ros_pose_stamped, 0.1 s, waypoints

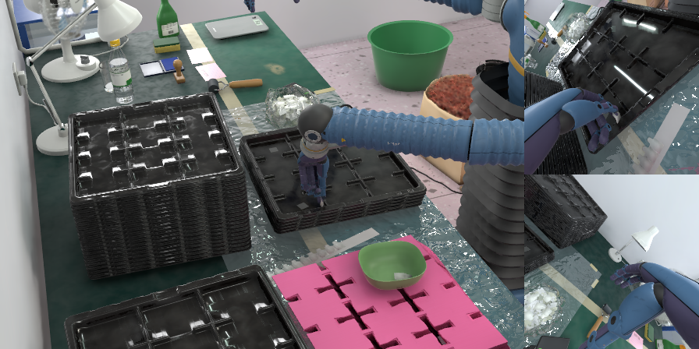R 751 -361 1124, 0 0 -100, 100 0 0, 116, tips 15 -27 139, 23 111 142, 6 111 142, -11 112 137. L 855 294 871, 2 33 -95, 4 94 33, 0, tips 30 -79 132, 20 -76 142, 5 -24 101, -8 -21 90. Camera 1358 1659 1919, -21 -81 -55, -95 29 -6
right_pose: {position: {x: 0.7505, y: -0.3611, z: 1.1235}, orientation: {x: -0.707, y: -0.707, z: 0.001, w: 0.000}}
right_gripper: {position: 0.1162}
right_thumb: {thumb_x: 0.0150, thumb_y: -0.0270, thumb_z: 0.1387}
right_index: {index_x: 0.0230, index_y: 0.1107, index_z: 0.1422}
right_middle: {middle_x: 0.0060, middle_y: 0.1110, middle_z: 0.1421}
right_ring: {ring_x: -0.0105, ring_y: 0.1115, ring_z: 0.1375}
left_pose: {position: {x: 0.8549, y: 0.2944, z: 0.8710}, orientation: {x: 0.023, y: 0.986, z: 0.165, w: 0.005}}
left_gripper: {position: 0.0000}
left_thumb: {thumb_x: 0.0296, thumb_y: -0.0794, thumb_z: 0.1316}
left_index: {index_x: 0.0201, index_y: -0.0758, index_z: 0.1421}
left_middle: {middle_x: 0.0048, middle_y: -0.0239, middle_z: 0.1006}
left_ring: {ring_x: -0.0084, ring_y: -0.0209, ring_z: 0.0896}

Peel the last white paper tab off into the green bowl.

right_pose: {position: {x: 0.7504, y: -0.3618, z: 1.1234}, orientation: {x: -0.707, y: -0.707, z: 0.001, w: 0.000}}
left_pose: {position: {x: 0.8550, y: 0.2940, z: 0.8885}, orientation: {x: 0.024, y: 0.994, z: 0.108, w: 0.001}}
left_gripper: {position: 0.0003}
left_thumb: {thumb_x: 0.0266, thumb_y: -0.0868, thumb_z: 0.1277}
left_index: {index_x: 0.0225, index_y: -0.0641, index_z: 0.1403}
left_middle: {middle_x: 0.0052, middle_y: -0.0241, middle_z: 0.1000}
left_ring: {ring_x: -0.0083, ring_y: -0.0207, ring_z: 0.0906}
